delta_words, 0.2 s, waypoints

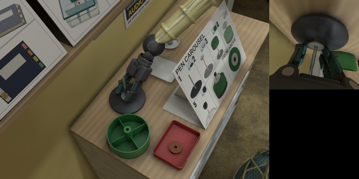R -124 953 658, -55 68 -49, 66 0 -75, 46. Camera 1001, -7 81 58, 100 9 0

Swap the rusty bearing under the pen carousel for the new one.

R right 0 tipaway 0 close 10
